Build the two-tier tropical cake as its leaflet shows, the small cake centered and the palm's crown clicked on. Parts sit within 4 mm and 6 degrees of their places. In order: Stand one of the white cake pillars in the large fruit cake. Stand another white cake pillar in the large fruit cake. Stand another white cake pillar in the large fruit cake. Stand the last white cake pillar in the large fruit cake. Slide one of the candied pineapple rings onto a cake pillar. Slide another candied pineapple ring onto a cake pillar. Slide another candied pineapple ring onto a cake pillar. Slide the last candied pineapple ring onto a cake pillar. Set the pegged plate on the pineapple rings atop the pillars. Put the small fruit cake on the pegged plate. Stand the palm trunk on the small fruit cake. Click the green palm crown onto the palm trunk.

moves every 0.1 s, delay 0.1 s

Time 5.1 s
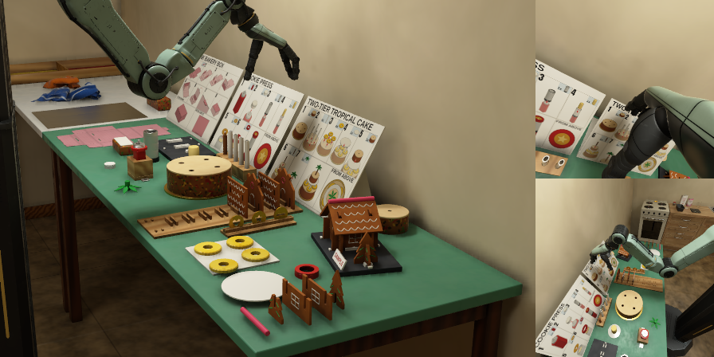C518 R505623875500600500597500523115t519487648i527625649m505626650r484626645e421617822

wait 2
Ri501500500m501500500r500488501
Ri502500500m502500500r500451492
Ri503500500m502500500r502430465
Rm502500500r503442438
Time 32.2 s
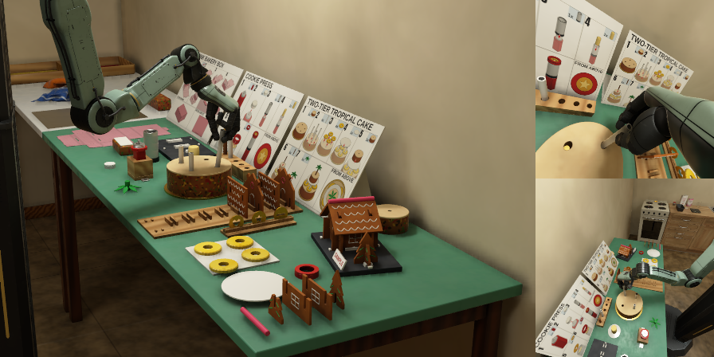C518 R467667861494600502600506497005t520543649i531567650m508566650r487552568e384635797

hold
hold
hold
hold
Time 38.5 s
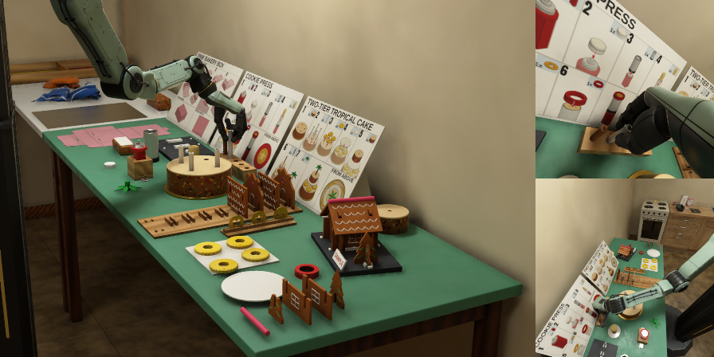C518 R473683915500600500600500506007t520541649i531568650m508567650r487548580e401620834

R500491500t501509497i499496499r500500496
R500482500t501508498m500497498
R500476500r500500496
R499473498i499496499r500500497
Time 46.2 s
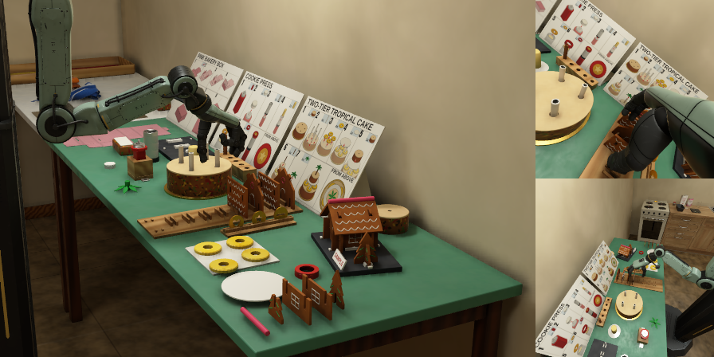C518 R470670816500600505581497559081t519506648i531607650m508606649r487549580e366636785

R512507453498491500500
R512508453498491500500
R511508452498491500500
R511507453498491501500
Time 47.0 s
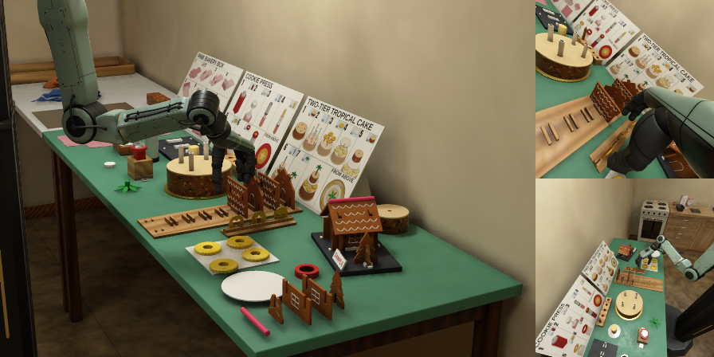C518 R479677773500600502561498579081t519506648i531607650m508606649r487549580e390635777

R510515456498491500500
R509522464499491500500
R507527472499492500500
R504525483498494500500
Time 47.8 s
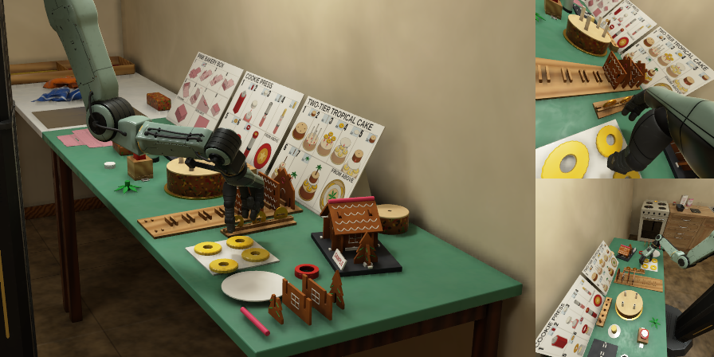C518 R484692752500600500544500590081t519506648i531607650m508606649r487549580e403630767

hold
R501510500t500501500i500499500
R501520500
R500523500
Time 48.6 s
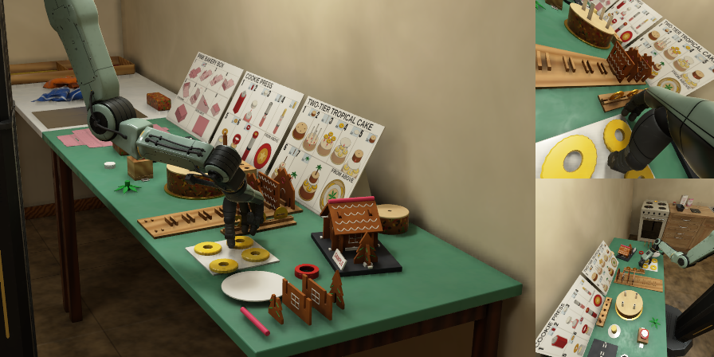C518 R484704752500600500545500590073t520511648i531602650m508603649r487549580e404630766

Rt500505500i500495500m500495500
R500500500i500495500m500495500
Rt500499500i500499500m500495500
Rm500495500
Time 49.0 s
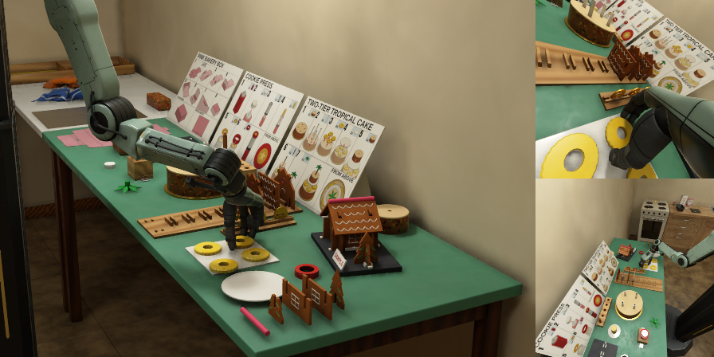C518 R484705752500600500544500590064t520514648i531597650m508597650r487549580e404630766

Rt500503500i500499500m501500500
Rt500509500i499497500m501500500r500500498
Rt500513500i499495500m500498500r500500496
hold
Ri500493500m499494499r500500496
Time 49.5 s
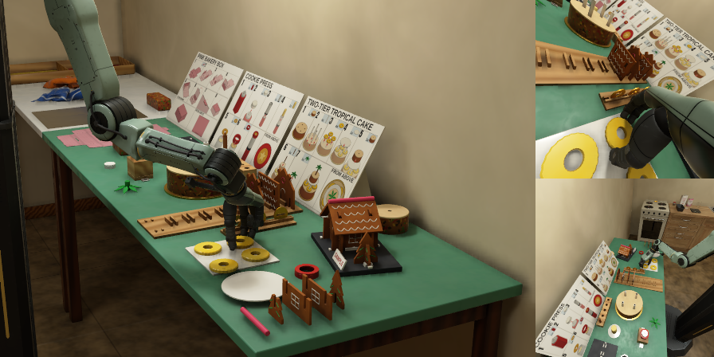C518 R484705752500600500545500590062t519516649i531597650m508597650r487549577e404630766

R500499500t501510499m500494499r500500497
R500494500r500500497
R500486501r500501497
R499474504
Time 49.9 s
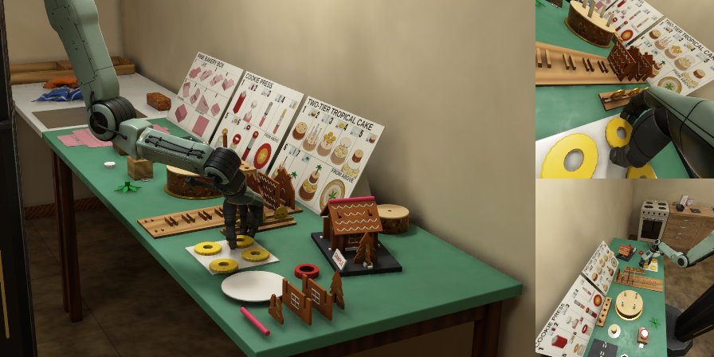C518 R484703752500600500545500590060t519516649i531596650m508596650r487549573e403630766

R497465510r500501497
R495463521
R493466531r500501497
R491473540
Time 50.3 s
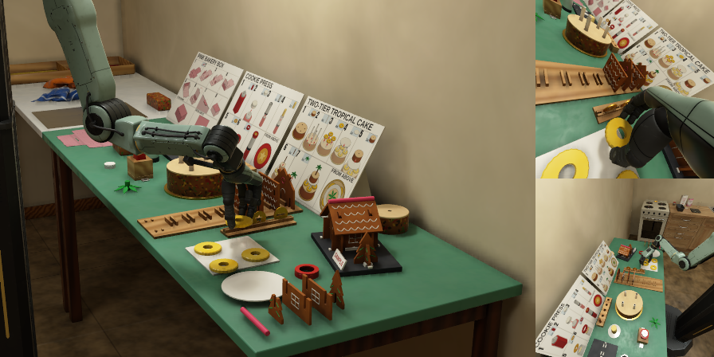C518 R483688758501600500545500589060t520516649i531595650m508595650r487550569e398632772

R490479544
R489484547
R489488548
R489491548
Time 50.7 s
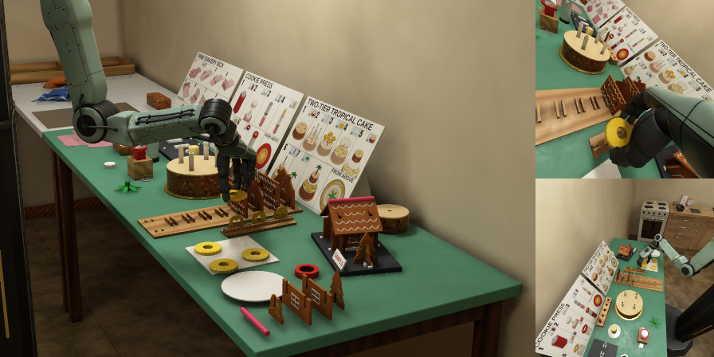C518 R479679778500600499545501590060t520516649i531595650m508595650r487551568e389635780

R488492549
R488493549
R489493549
R489493549
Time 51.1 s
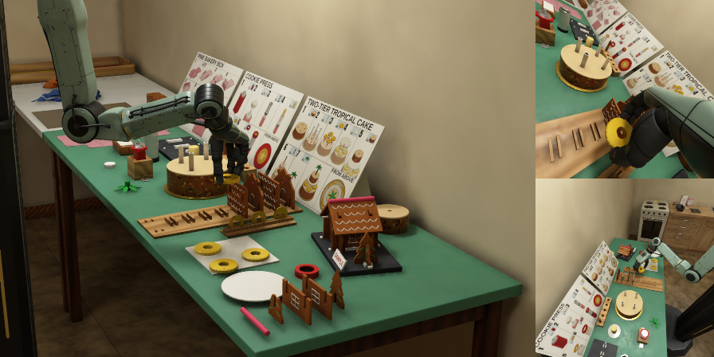C518 R474675800500600499545501590060t520516649i531595650m508595650r487551568e381636784

R488493549
R489493548
R489493549
R489492549
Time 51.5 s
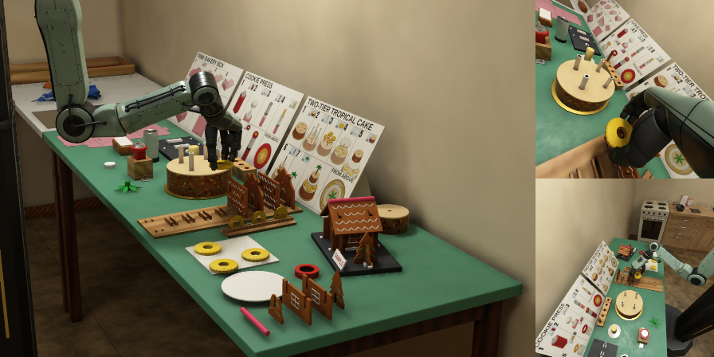C518 R469672822500600499545501589060t520516649i531595650m508595650r487551568e377636786

R489493549
R489493549
R489492549
R489492549
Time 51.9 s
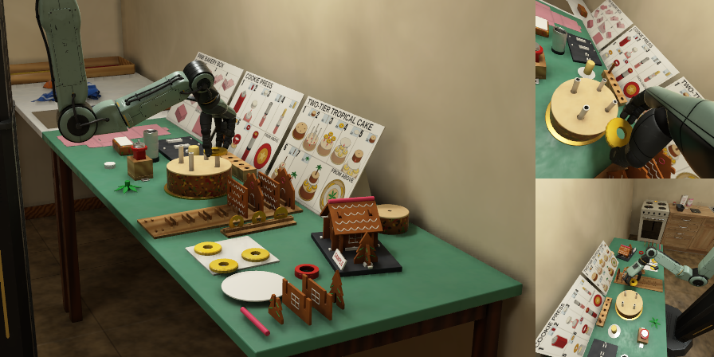C518 R464669844500600499545501589060t520516649i531595650m508595650r487551568e378636787

R489493549
R489493549
R490494549
R490499546
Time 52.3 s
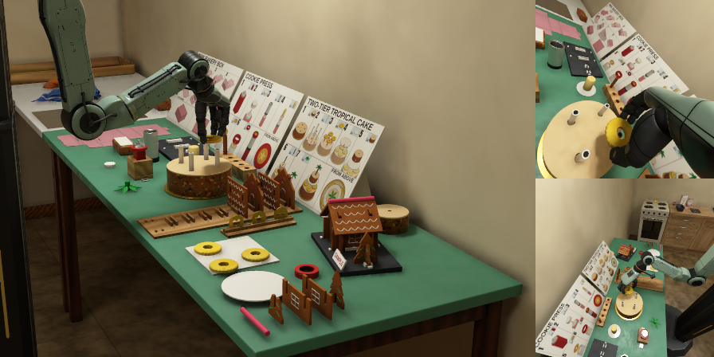C518 R459665865500600499545501589060t520516649i531595650m508595650r487551568e383636792

R491505540
R494512527
R497515513
R500510504
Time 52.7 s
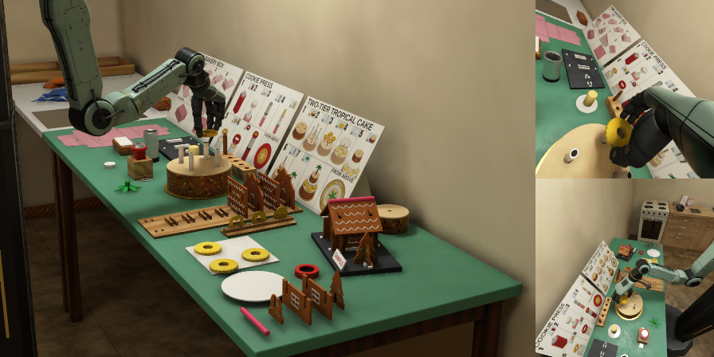C518 R456669880500600499545501590060t520517649i531595650m508595650r487551568e385635796

hold
R500500500
hold
R500502500
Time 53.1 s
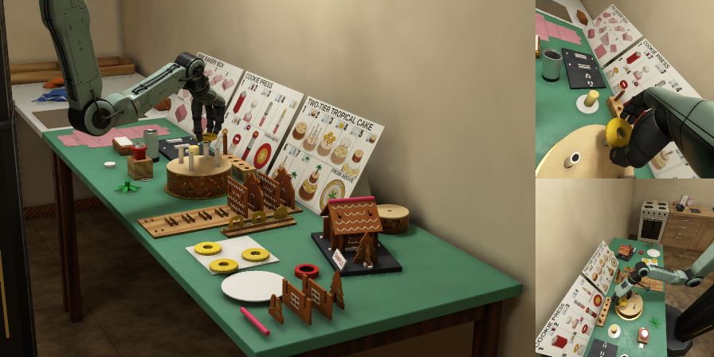C518 R456670881500600500545500590060t520517649i531595650m508595650r487551568e385635796

R500510499t502510499m499496499r500501500
R499518499501500500500
R499522499
R500523499
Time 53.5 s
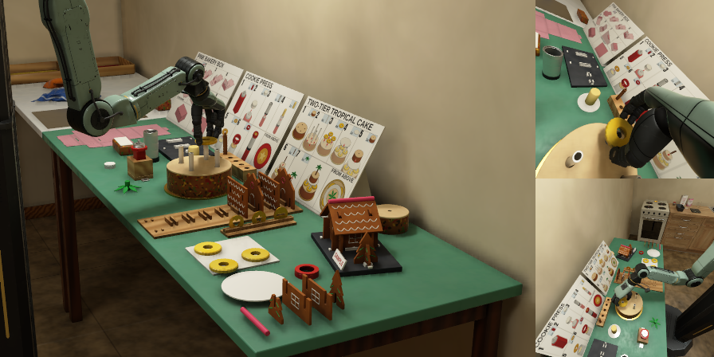C518 R456676881500600501544499590060t521517649i531596650m508595650r487552568e383635795

R500521500
R500519500
R500514500
R500509500
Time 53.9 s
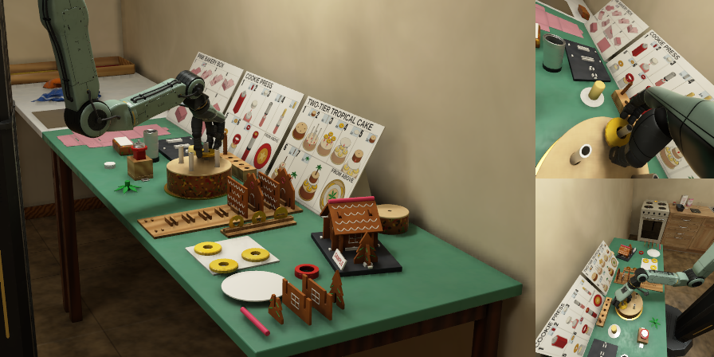C518 R456685881500600501544499590060t521517649i531596650m507595650r487552568e383635794

R500504500
hold
hold
R500500500t500507499i500496499m500497499
R500501500t500502500i500499500m500499500
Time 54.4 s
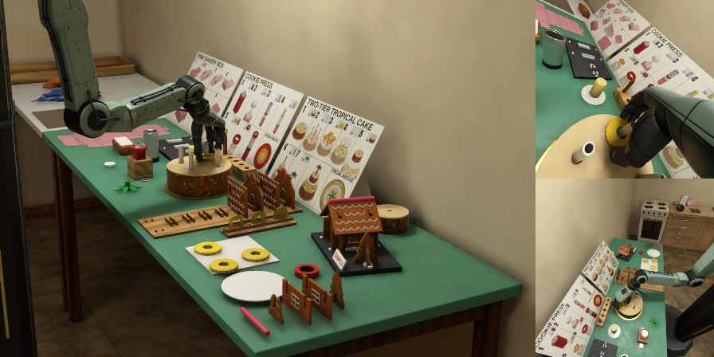C518 R456687881500600501544499590060t521517649i531596650m507595650r487552568e383636794

Rt500499500i500501500m500501500
hold
Ri500501500m500501500
Rt500499500i500501500m500501500
Rt500497500i500503500m500503500
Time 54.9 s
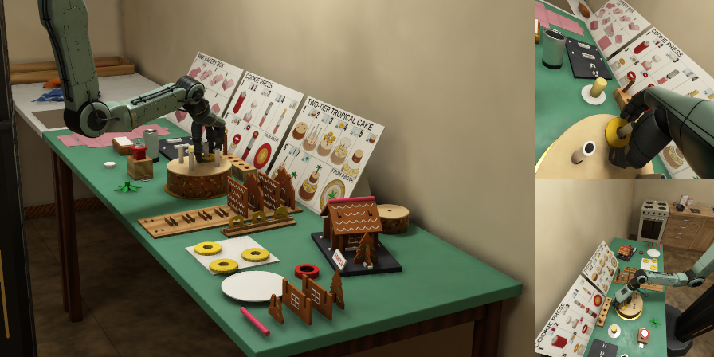C518 R456687881500600501545499590064t520514649i531598650m508597650r487552568e383636794

Rt500493500i500506500m500506500r500499503
Ri500506500m500506500r500497507
Rt499496500r500497508
R500496500t499499500r500499507
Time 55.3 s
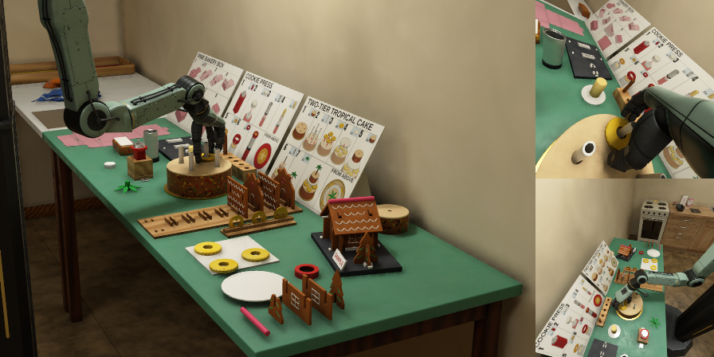C518 R456687881500600501545499590077t520508649i531604650m508603650r487549574e383636794

R500486500r500500505
R500475500m501501500
R500468500
R500467496t500498500i500502500m500503500r500500501
